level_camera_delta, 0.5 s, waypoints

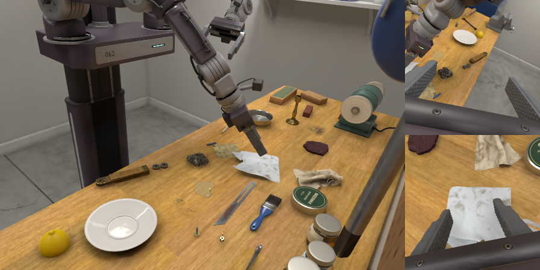R 190 420 713, 57 82 3, 6 0 -100, 66. L 49 215 951, -39 44 -81, -91 -8 40, 110. Camera 1395, 3 49 87, 100 -6 0

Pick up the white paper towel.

R505501499500500500500 L500500500500500500500
